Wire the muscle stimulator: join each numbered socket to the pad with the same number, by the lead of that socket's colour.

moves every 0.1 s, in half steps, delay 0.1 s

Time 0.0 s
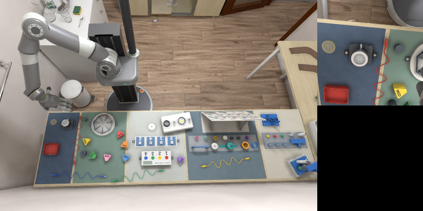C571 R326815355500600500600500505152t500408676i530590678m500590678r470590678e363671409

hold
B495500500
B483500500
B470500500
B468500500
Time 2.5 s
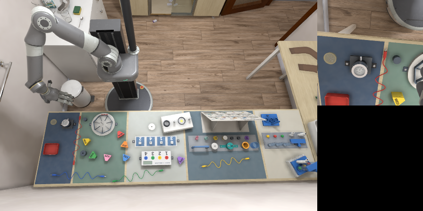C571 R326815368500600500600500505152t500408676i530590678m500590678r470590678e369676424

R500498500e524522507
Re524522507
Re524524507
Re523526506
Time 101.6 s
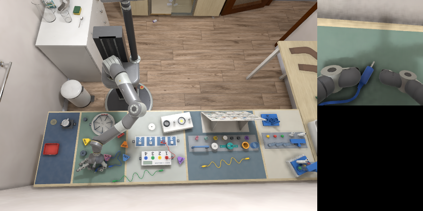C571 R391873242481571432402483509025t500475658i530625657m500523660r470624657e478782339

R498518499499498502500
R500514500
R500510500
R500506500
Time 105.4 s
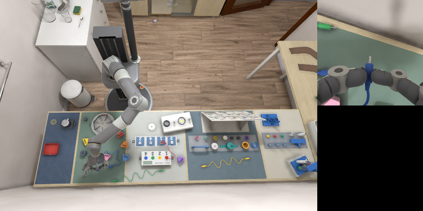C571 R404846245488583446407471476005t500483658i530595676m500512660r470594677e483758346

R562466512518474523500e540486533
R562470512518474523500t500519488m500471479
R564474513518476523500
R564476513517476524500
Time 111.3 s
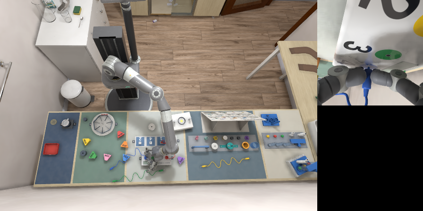C571 R492865264433571477536504407007t500482659i530599675m500512660r470594676e511790371

R499502502t500494499i500507496m500508500r500514492
Rt500497499i500523486r500520489
Rt500499499i500524484r500520488
Ri500519485r500516489
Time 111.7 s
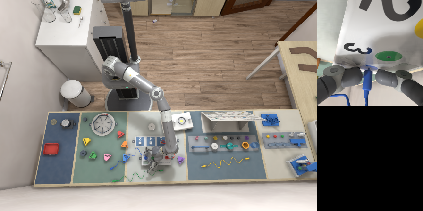C571 R492865264433571477536505407019t500477659i530613667m500519660r470610668e511790372

R498496499i500508493r500511491
R497482500501502491500r500507494
R496466499502506480500r500504497e505454506
R490462498501508474500
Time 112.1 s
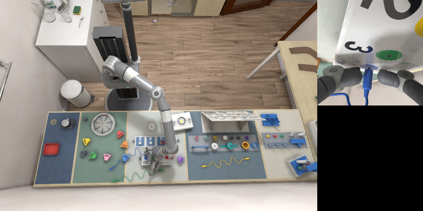C571 R492863264436574478536504407020t500477658i530624657m500520660r470623658e511785372

R483470496502506477500
R487484498503504485500
hold
hold
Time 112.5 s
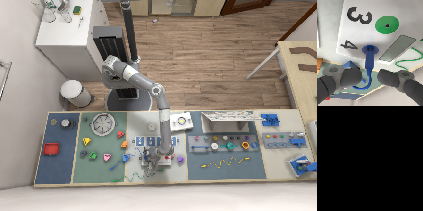C571 R489857264446582482532500405020t500477658i530624657m500520660r470624657e511777371

hold
hold
Rt500505500m500496500
Rm500495500
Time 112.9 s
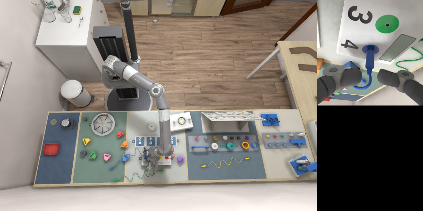C571 R489857264446582482532500405019t500478658i530624657m500519660r470624657e511777371

Rt500505500m500495500
Rt500504500m500495500
Rt500504500m500495500
Rt500504500m500495500
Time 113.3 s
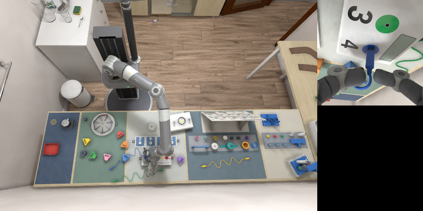C571 R489857264446582482532500405006t500484659i530624657m500512660r470624657e511777371

Rt500504499m500495500
Rt500505499m500495500
Rt500500499m500494499
Rt500504497i500499501m500494496
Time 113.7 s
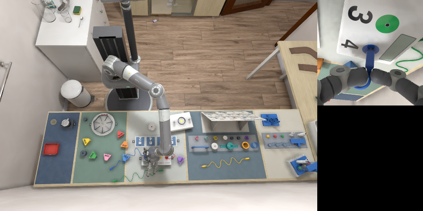C571 R489857264446582482532500405002t500485659i530624657m500510661r470624657e511777371

R500502500i500497503m500494496r500498501
R500508500i500495504r500497502
R500516500i500495504r500497502
R500522500i500496503r500496503
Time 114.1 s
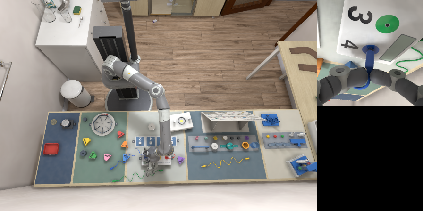C571 R489858264446582482532500405002t500485657i530620661m500510660r470621660e511778371

R500526500
R498524499
R499522502
R499524502500500500500
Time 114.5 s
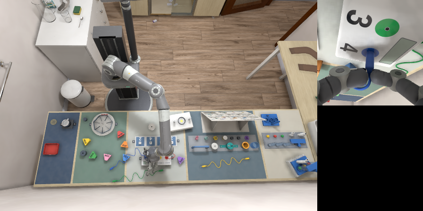C571 R489859264446582482532500405002t500485656i530618662m500510659r470618662e511778371

hold
R500522500
hold
R500520500
R500510500
R499500502
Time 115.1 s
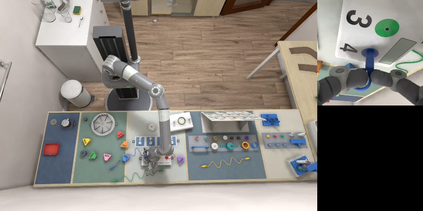C571 R489859264446582481532500405002t500485656i530618662m500510659r470618662e511778371

R499498502
Ri500499501r500499501
Rt500504499m500492497r500498502
Ri500498502r500498502
Rm500492496r500498502
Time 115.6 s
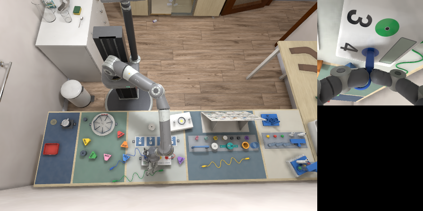C571 R490859264446582482532500405000t500486658i530617664m500510660r470616664e511778371

Rt500501499i500501500m500497497r500501499
Rt500494500i500505496m500506499r500505496
Rt500490501i500507494m500512500r500508493
Rt500489501i500506494m500512500
Rt500493500
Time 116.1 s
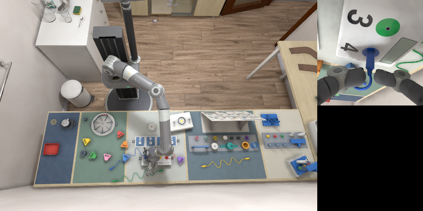C571 R489859264446582482532500405018t500478658i530623659m500520660r470623658e511778371

Ri500502498m500503500
hold
R501496498
R509476501
R515454506500502500500
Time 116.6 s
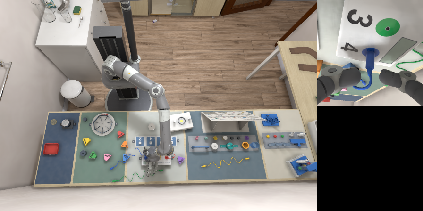C571 R490858264446582482532500405024t500475658i530625657m500523660r470624657e511777372

R517446507501508496500
R512450504499516492500
R504456501496526488500e487478484
R498460499496530485500e484480481
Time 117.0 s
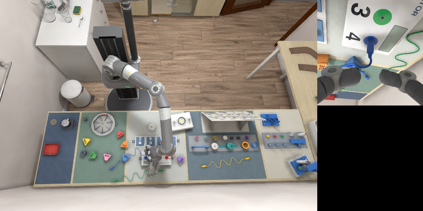C571 R493846265449585487521497402024t500475658i530625657m500523660r470624657e510770370

R492462497493532483500e485476482
R488468496490532483500
R479476495489532485500
R476482493486532485500
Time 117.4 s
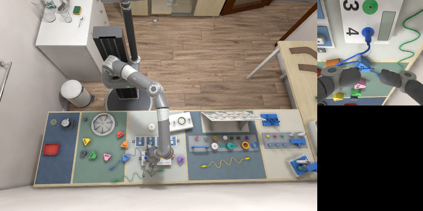C571 R491839265456590491499490401024t500475658i530625657m500523660r470624657e508765368

R471490492485532487500
R471494492484532489500
R471498492481530489500
R473500493481530489500
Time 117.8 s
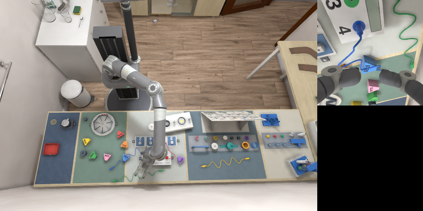C571 R485837263463592490473479406024t500475658i530625657m500523660r470624657e508763368

R475502494481530492500e509510511
R473504493480530493500e512520511
R473506493480532493500
R473504493480532493500
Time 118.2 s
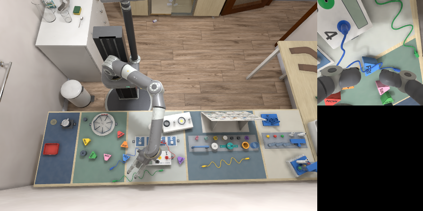C571 R479838261466593485451469419024t500475658i530625657m500523660r470624657e509766370

R476504493479530495500
R476506493481530496500
R475508494481532496500
R473508493480532498500
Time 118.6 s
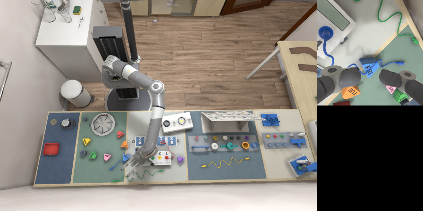C571 R474839260466592479432460438024t500475658i530625657m500523660r470624657e511771372

R473508493481532499500
R476506493482532497500e503538502
R474510492482532497500
R474510492482532497500
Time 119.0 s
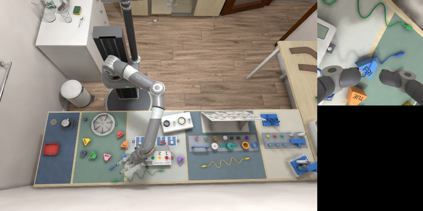C571 R468841258462589475419455464024t500475658i530625657m500523660r470624657e512778372

R474510492482534497500
R474510492484534499500
R474510492484532499500
R474510492482532497500
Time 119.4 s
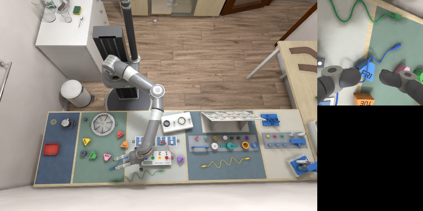C571 R462843256456586475412453492024t500475658i530625657m500523660r470624657e510785370

R476510493482532497500
R476510493482532497500e491536491
R474510492482532497500e490538493
R474510492481532496500
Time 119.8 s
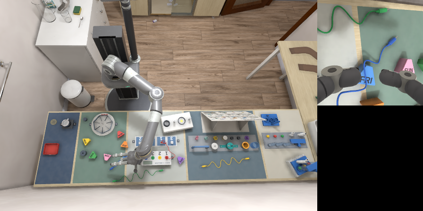C571 R457845254452584475412456520024t500475658i530625657m500523660r470624657e508792369

R474510492481532496500
R474512492481532499500
R474512492480532501500
R474512492480532501500
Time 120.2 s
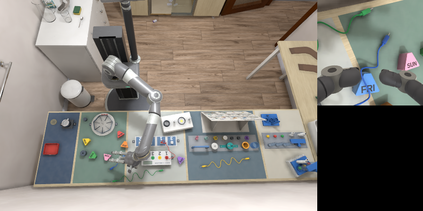C571 R451848252447581475420463548024t500475658i530625657m500523660r470624657e505799366

R475512494480530501500
R474512492480530503500
R474516492480532503500e483518486
R472518490480532503500e483510483
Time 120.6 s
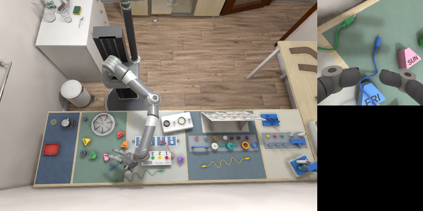C571 R445850251440577477435471570024t500475658i530625657m500523660r470624657e502804364

R474516492481532506500e482504480
R472518490481532509500e476508476
R474524489485532511500
R472528490488530511500
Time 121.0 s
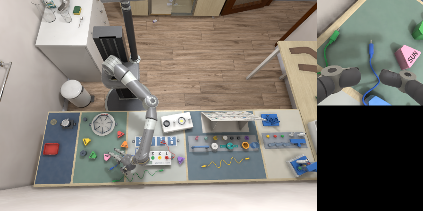C571 R439854249431570482456479588024t500475658i530625657m500523660r470624657e496807358

R477532491490528510500e456506462
R481530492493522510500e457498460
R487530494495514507500
R492530497498506503500
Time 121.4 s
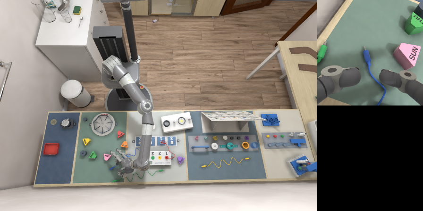C571 R435861247423564492476483595024t500475658i530625657m500523660r470624657e487808350

R498518499
hold
hold
hold
R465510498
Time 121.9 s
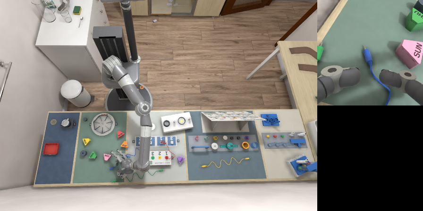C571 R434864247423563493477483596024t500475658i530625657m500523660r470624657e485809350

R436522494
R437530495500502500500
R461530497e484502489
R478530499
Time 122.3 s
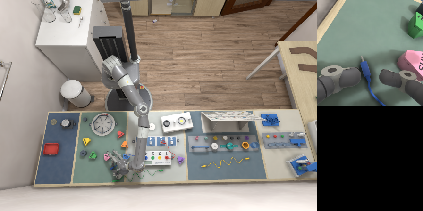C571 R423869246422563494478483596024t500475658i530625657m500523660r470624657e481811348

R488526499500500500500
R493522500
R497518500
R500514500
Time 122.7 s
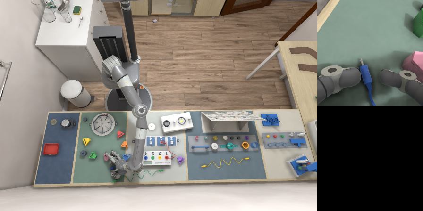C571 R421874246422563494478483596024t500475658i530625657m500523660r470624657e479813347

R500510500
hold
hold
Rt500506500m500495500
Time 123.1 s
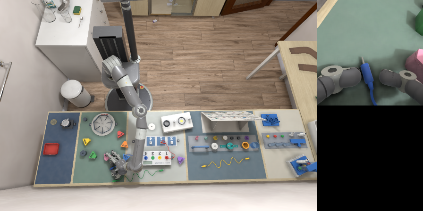C571 R421876246422563493478483596024t500476657i530625657m500523660r470624657e479813347

hold
Rm500495500
Rt500504500m500495500
Rm500495500
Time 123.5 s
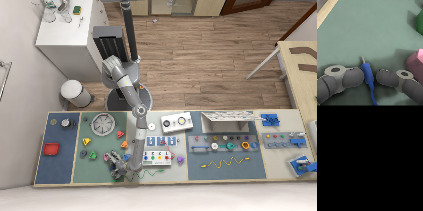C571 R421876246423563493478483596014t500480657i530625657m500518660r470624657e479813347

Rt500503500m500495500
Rt500504500m500495500
Rt500504500m500495500
Rt500502498i500499501m500495497r500499501
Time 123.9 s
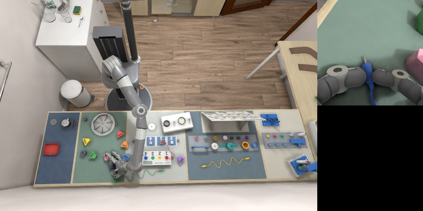C571 R421876246422563493478483596006t500483658i530625657m500512660r470624657e479813347

Rt500508494i500495504m500485490r500496504
Rt500515490i500493506m500476483r500493506
Rt500517489i500492506m500474481r500492506
R500496500t500519488i500492506m500472480r500492506
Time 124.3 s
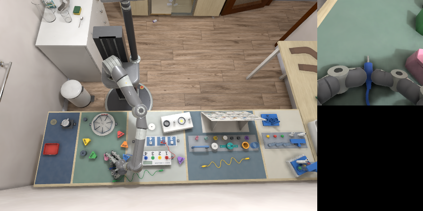C571 R421876246422563494478483596005t500483658i530618662m500511660r470618663e479813347

R500486500i500492506m500472481r500492506
R500470500t500518488i500492505m500475483r500492505
R500454503t500515490i500492505m500479487r500492505
R500458500t500512493i500492505m500484491r500492505
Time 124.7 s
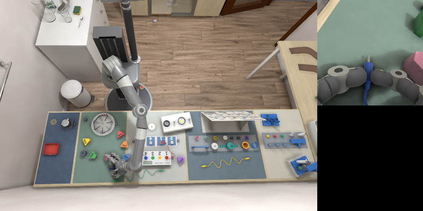C571 R421871246423563494478483596005t500483659i530609668m500511660r470609669e481810347

R500478500t500510494i500492505m500487493r500492505
Ri500492504r500492505
Ri500491504r500492504
hold
